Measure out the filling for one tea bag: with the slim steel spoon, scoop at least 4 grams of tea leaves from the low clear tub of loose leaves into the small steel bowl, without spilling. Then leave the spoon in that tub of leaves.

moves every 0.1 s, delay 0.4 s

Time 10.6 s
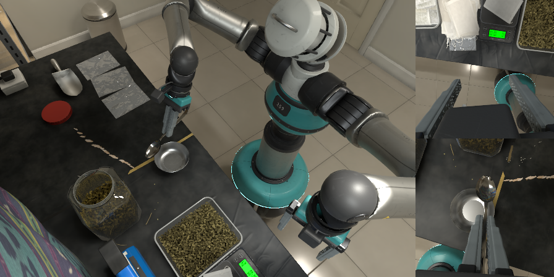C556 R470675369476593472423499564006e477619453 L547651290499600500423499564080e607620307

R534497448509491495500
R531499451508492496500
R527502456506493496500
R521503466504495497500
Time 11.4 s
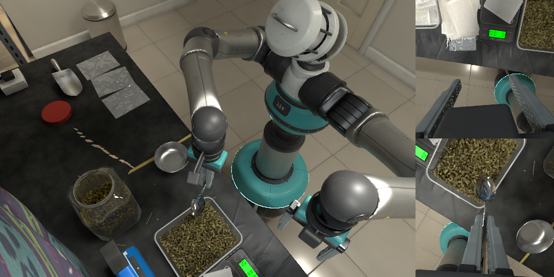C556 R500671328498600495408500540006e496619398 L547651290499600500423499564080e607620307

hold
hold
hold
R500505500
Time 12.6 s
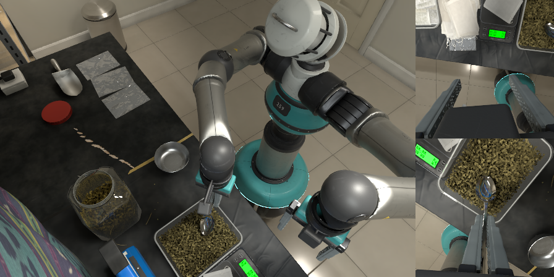C556 R504677320499600499407500537006e503625388 L547651290499600500423499564080e607620306

R495511489493500503500
R495509488492500503500
R494508487491500504500
R494507486491500504500
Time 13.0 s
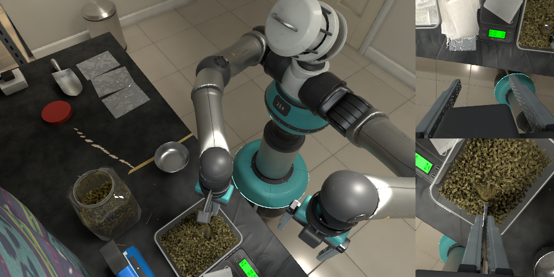C556 R503687317498600495407500537006e502629387 L547651290499600500423499564080e607620307

R495506487491500503500
R495504488492500503500
R495503490492500504500
R497501494492500504500
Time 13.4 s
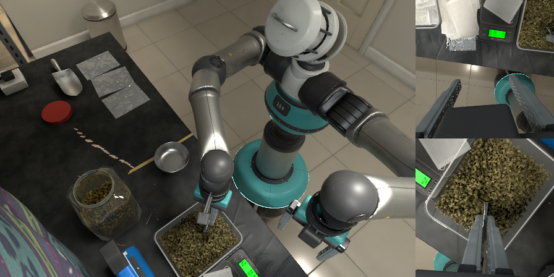C556 R501691312494599484407500537006e499630389 L547651290499600500423499564080e607620307

R497499497491500504500
R498496499490500504500
R499495501490500504500
R499494502491500503500
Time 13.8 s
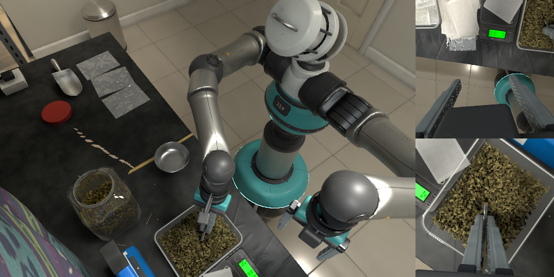C556 R499693307488595471407500537006e497630390 L547651290499600500423499564080e607620307

R500495503492500503500e495488513
R500496505492500503500e496487513
R500495507492500504500
R500495508492500504500
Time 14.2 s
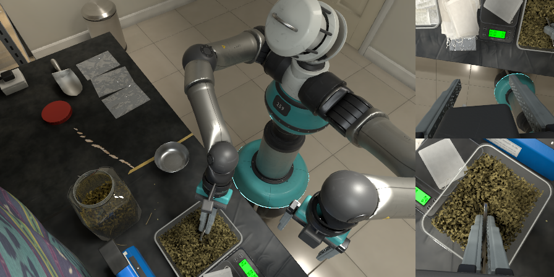C556 R498692306483590459407500537006e493627396 L547651290499600500423499564080e607620306

R501495509492500504500
R502495512490500504500
R505496514489500504500
R509497511490500504500
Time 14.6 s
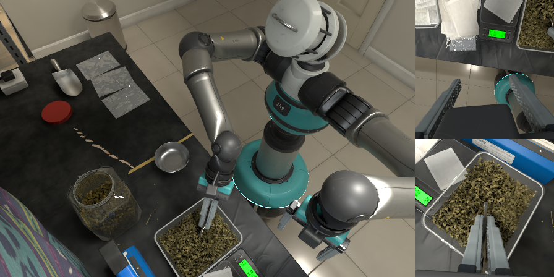C556 R498689309479582447407500537006e490622401 L547651290499600500423499564080e607620307

R509497507493500503500
R500498505
R491499505e496498508
R498498501502500499500e503494502
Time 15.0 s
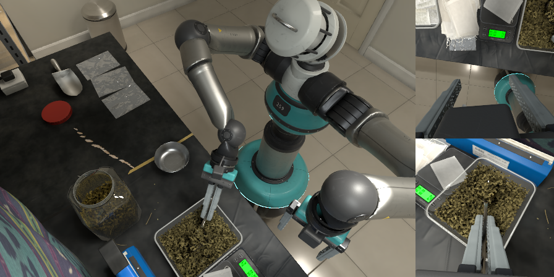C556 R499688314474572436407500537006e488618408 L547651290499600500423499564080e607620307

R508496497504500498500
R503497499504500499500
R491499504
R493499503
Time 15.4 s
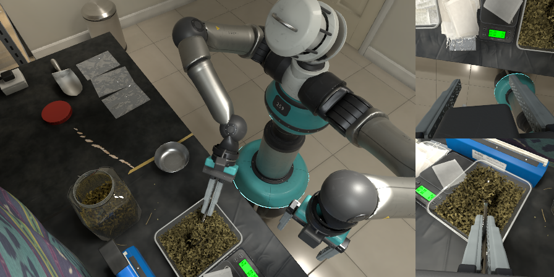C556 R499687316473569433407500537006e486618411 L547651290499600500423499564080e607620307

R502500499
R505500498
R502500499
hold
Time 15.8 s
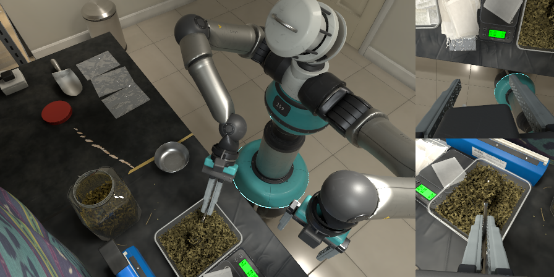C556 R499686316474572436407500537006e487616411 L547651290499600500423499564080e606620307

hold
hold
hold
R499501502498500499500
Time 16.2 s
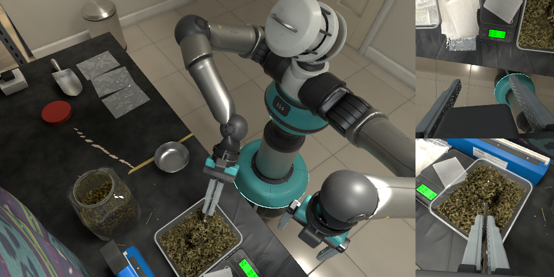C556 R500686316474572436407500537006e488616410 L547651290499600500423499564080e607620307

R498501504496499499500
R496500510497498499500
R493499518498497499500e490498522
R489498528500496500500e489495532
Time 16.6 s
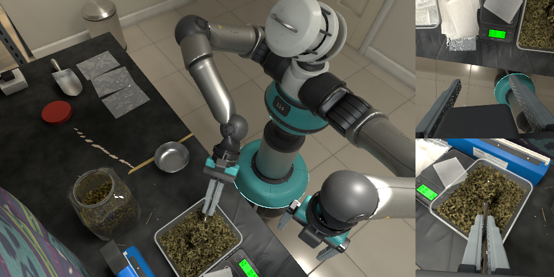C556 R500686316474572436407500537006e488616410 L547651290499600500423499564080e607620307

R485497538501494500500e488495543
R481496547502493501500e489494554
R478496554503492501500e494494562
R476498559504491501500e495505570
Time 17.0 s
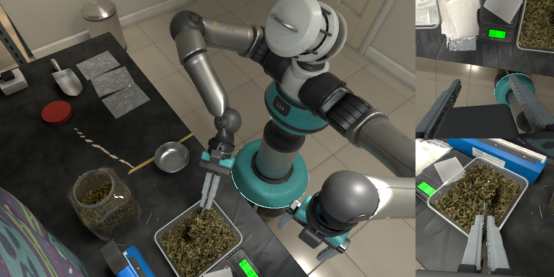C556 R498686320477570432406503534006e484617416 L547651290499600500423499564080e607620307

R475499561505491501500e495522576
R475501559505491501500e498535574
R476502556504491501500e506536567
R479503550503492501500
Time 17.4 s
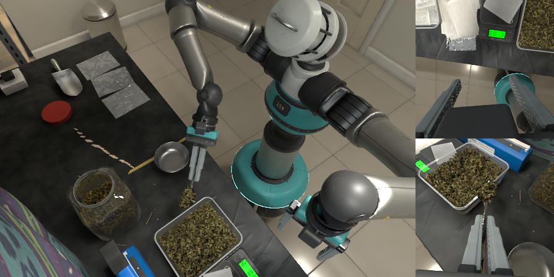C556 R488684342484571432403501523006e479615439 L547651290499600500423499564080e607620307

R483503542503493500500
R487504532502495500500e511526530
R490504523500496499500
R494504514498498499500
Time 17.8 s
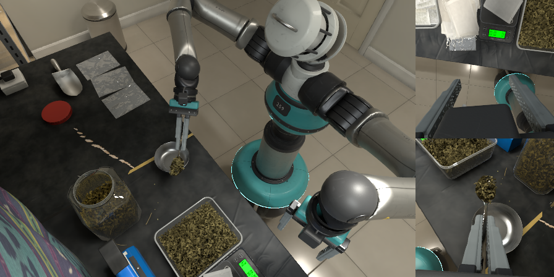C556 R478684367492574434401499510006e478627470 L547651290499600500423499564080e607620307

R496502506497499499500
hold
R499501501499500500500
hold
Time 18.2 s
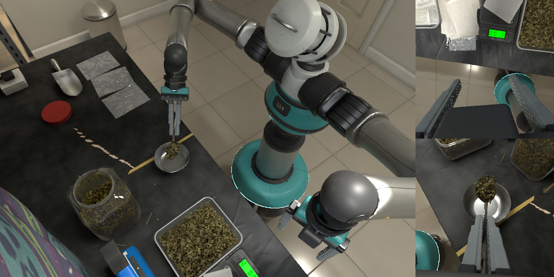C556 R472686379497575434400499503006e483638485 L547651290499600500423499564080e607620307

hold
hold
hold
hold
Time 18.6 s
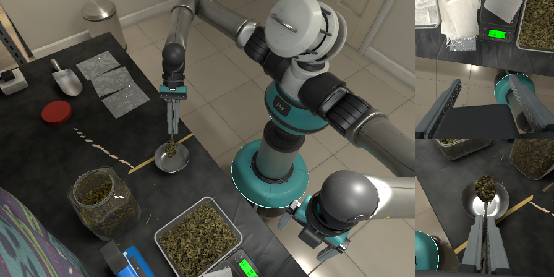C556 R472686380498573432400500503006e484640487 L547651290499600500423499564080e607620307

hold
hold
hold
hold
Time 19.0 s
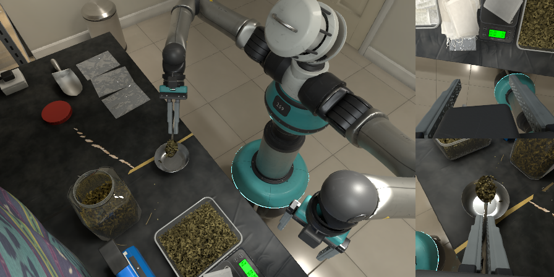C556 R472686380498573432400500503006e484640487 L547651290499600500423499564080e607620307

hold
R501500500503500496500
R501501500507501491500
R502502500512501485500
R503502500515502479500
R504500499517505476500
R504499498518506474500
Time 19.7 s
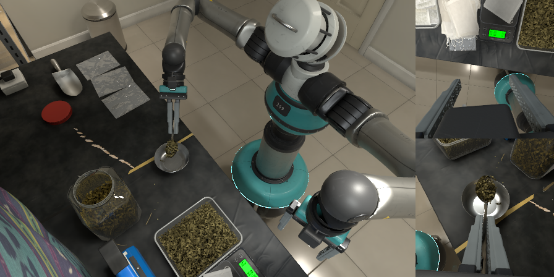C556 R472686380500574433400502503006e484640487 L547651290499600500423499564080e607620307

R504497498518508470500
R503495498518511466500e487495459
R503494497518513464500e489500461
R502493496517515465500
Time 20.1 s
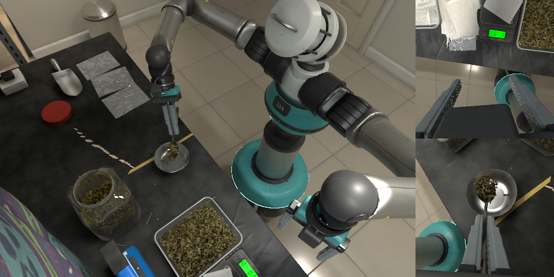C556 R473687380520584450405528510006e478634475 L547651290499600500423499564080e607620307

R501494497515517467500
R500494498512519469500
R500495498511520470500
R499496499510519473500
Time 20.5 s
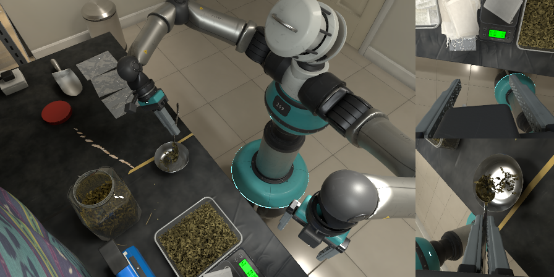C556 R474685379554578468430562536006e473631458 L547651290499600500423499564080e607620307

R499497499508515480500
R500498499505510488500
R500498499502505494500
R500497500499500499500
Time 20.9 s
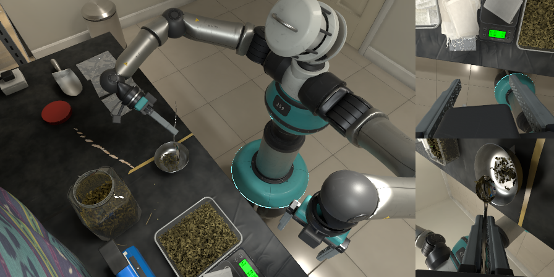C556 R475682378576554464477574563006e470638451 L547651290499600500423499564080e607620307

R499495502494494507500
R498494504489488515500
R497493505484483525500e502485500
R496492504481480532500e505480506
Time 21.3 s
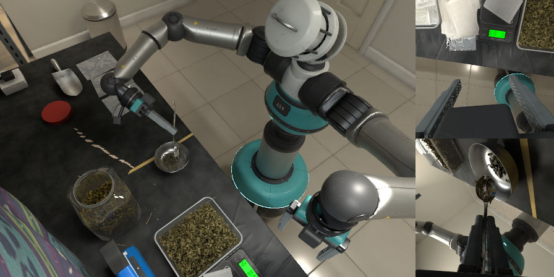C556 R474681377580541456503570571006e470641453 L547651290499600500423499564080e607620307

R497493501482481536500
R499494495485484538500
R510495477488488541500
R521495458491492543500
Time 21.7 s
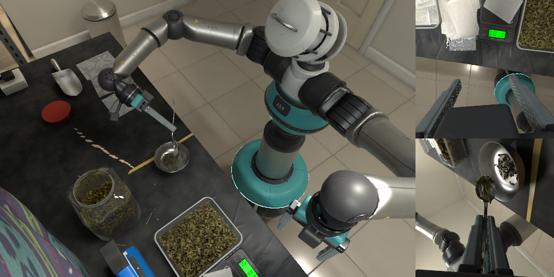C556 R473679379577550461478578558006e471638453 L547651290499600500423499564080e607620307

R528496446495496540500e512459479
R530496443499500533500e516452458
R529496443506503523500e522454435
R526495445513505514500
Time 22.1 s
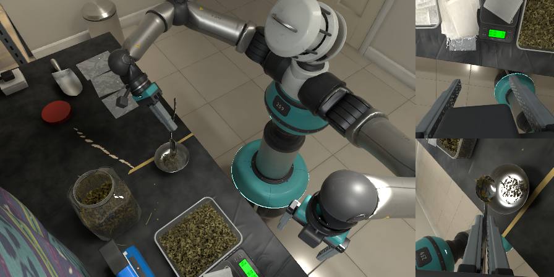C556 R474677375550578462426561529006e474629459 L547651290499600500423499564080e607620307

R520495450516506507500
R516495457517505503500
R513495463517504501500
R511495468515503500500
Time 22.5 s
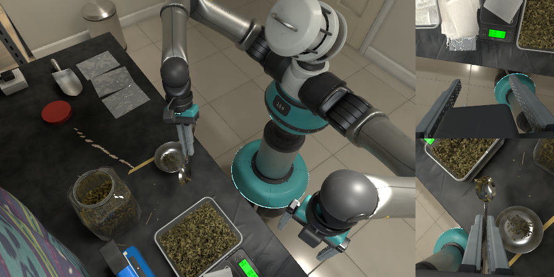C556 R487675352508592462405519525006e481611442 L547651290499600500423499564080e607620307

R509496474512502499500
R504498485507501499500
hold
hold
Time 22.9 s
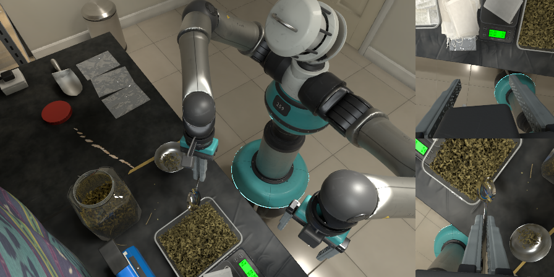C556 R495673333499599486406504535006e495608409 L547651290499600500423499564080e607620307

hold
hold
hold
R500504499500501500500
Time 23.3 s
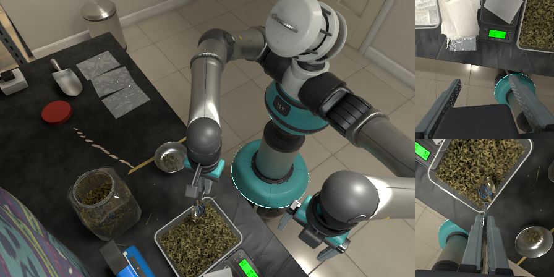C556 R498672326500600499407500536006e503614394 L547651290499600500423499564080e607620307

R500510498
R499515497
R498517497
R498521496499500500500
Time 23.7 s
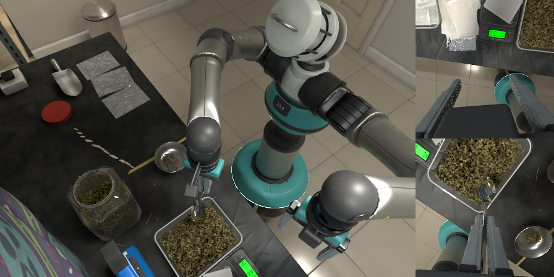C556 R497672326499600498407500536006e503614395 L547651290499600500423499564080e607620307

R498523495498500501500
R497521494498500501500
R497518492497500501500
R496514490495500502500
